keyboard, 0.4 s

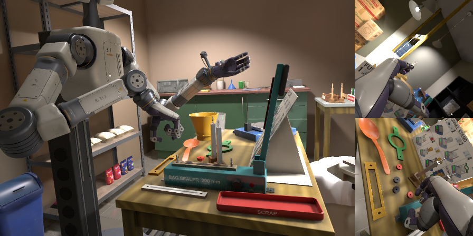R -45 204 788, -1 100 -8, 92 4 39, 20, tips 17 23 106, 17 71 107, 6 44 74, -10 40 66, -21 39 60. L 220 -63 1012, -7 -12 -99, -97 22 4, 96, tips 15 12 123, 21 -106 124, 4 -106 125, -13 -107 122, -28 -104 102. Base. Camera 317, -1 16 99, 100 6 0

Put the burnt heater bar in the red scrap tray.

R> d15 r9 s25 k7 q6 l11
